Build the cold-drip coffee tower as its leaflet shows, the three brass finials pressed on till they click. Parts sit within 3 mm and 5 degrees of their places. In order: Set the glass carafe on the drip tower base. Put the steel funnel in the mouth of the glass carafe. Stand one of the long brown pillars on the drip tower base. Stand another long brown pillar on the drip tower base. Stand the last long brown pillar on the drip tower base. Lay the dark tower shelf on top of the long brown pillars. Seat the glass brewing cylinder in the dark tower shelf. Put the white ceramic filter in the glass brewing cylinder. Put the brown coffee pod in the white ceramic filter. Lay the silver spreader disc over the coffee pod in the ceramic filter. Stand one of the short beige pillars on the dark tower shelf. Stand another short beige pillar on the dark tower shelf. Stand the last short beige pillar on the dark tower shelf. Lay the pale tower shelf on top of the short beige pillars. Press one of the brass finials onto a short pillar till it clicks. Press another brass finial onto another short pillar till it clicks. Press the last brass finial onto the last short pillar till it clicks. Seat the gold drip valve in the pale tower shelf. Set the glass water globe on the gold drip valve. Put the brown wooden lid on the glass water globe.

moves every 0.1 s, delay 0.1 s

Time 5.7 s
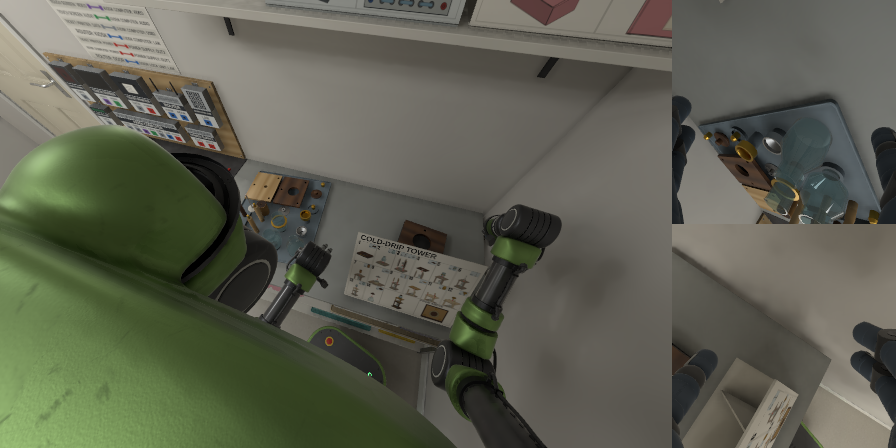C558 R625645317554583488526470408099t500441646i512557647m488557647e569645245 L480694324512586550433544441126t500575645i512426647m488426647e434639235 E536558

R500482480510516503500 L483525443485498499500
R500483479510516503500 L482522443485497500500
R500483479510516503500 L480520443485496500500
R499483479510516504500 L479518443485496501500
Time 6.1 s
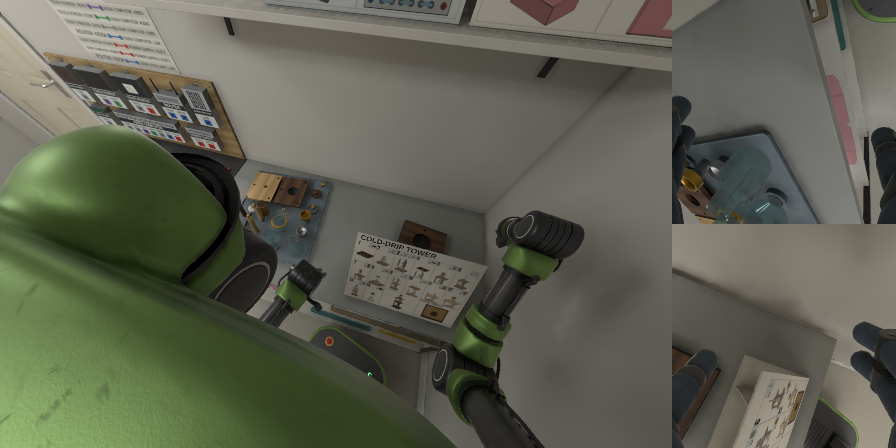C558 R625639310548587489508483402099t500441646i512557647m488557647e570646243 L474703304512593534435533432126t500575645i512426647m488426647e427632228 E536558

R500483480510515504500 L477515443486496501500
R500484481509514503500 L478512445487495501500
R500486483508512503500 L480509449488495501500
R500490487506510502500 L484506459490496501500
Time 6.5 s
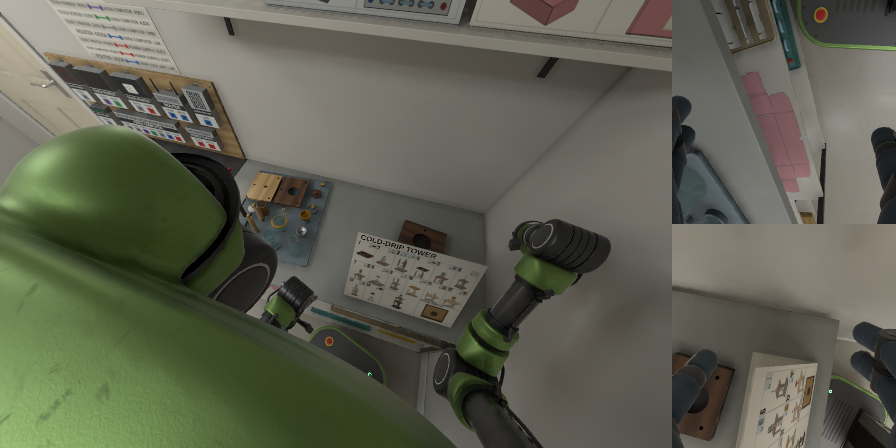C558 R624634304542590491491495401099t500441646i512557647m488557647e570647241 L466708284509598519439520423126t500575645i512426647m488426647e420624222 E536558

R500493490504507502500 L488503470492497501500
R500496495502504501500 L493502483
R500498497
L499500498499500500500
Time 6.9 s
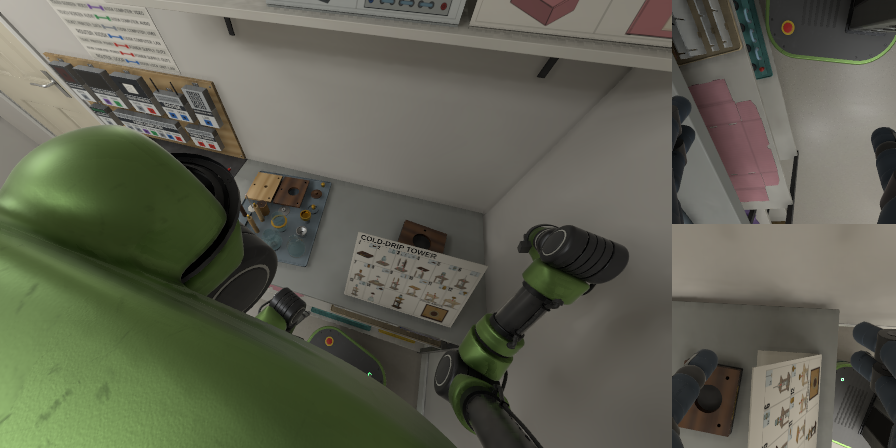C558 R625631301540591493483500401099t500441646i512557647m488557647e571647241 L462710274507599511441513420126t500575645i512426647m488426647e418620220 E536558

hold
hold
hold
hold
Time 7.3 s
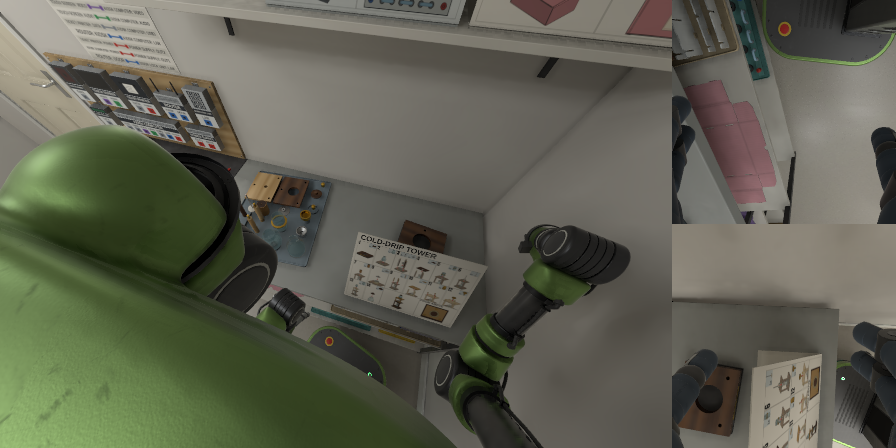C558 R625631301540591492483499401099t500441646i512557647m488557647e571647241 L462710274507599510441512420126t500575645i512426647m488426647e420621218 E536558

hold
R499500500 L500500500
L500501501
hold
L500500500
hold
